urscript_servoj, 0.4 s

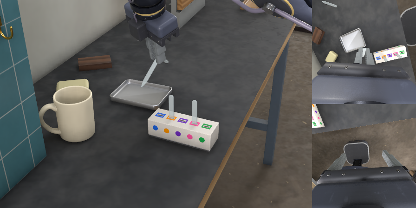R joints -12 13 5 101 -21 73 25, 411 -173 257, 0 0 -100, 0 -100 0, 110. L joints -3 64 24 45 -24 72 -93, 660 32 148, 6 -34 -94, -91 37 -19, 9. Torso joints 485. Camera 255 809 552, 40 -76 -51, -89 -46 -3
servoj([-0.2150, 0.2355, 0.0900, 1.7565, -0.3713, 1.2793, 0.4344]) # right
rq_move(0) # right
servoj([-0.0549, 1.1187, 0.4265, 0.7798, -0.4206, 1.2490, -1.6297]) # left
rq_move(234) # left
set_torso([0.485])

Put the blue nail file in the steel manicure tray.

servoj([-0.2243, 1.2150, 0.3106, 0.6755, -0.5934, 1.2451, -1.6738]) # left
rq_move(241) # left
